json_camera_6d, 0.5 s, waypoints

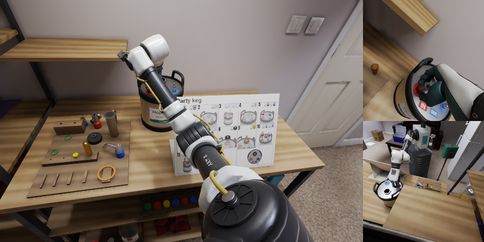R -135 -142 751, -8 75 65, -23 -65 72, 18, tips 10 31 124, 25 62 125, 7 66 125, -10 41 57, -21 40 52. Base. Head -56 38. Camera 609, 7 -75 -65
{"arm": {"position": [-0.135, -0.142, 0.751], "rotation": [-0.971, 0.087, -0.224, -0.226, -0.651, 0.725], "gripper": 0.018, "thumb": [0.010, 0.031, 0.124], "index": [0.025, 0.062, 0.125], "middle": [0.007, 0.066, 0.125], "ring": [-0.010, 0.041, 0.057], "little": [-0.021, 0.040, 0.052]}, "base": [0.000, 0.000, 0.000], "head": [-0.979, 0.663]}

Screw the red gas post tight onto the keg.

{"arm": {"position": [-0.134, -0.142, 0.751], "rotation": [-0.971, 0.087, -0.224, -0.226, -0.650, 0.726], "gripper": 0.003, "thumb": [0.022, 0.047, 0.119], "index": [0.022, 0.053, 0.123], "middle": [0.006, 0.057, 0.121], "ring": [-0.010, 0.044, 0.055], "little": [-0.021, 0.041, 0.051]}, "base": [0.000, 0.000, -0.001], "head": [-0.978, 0.663]}
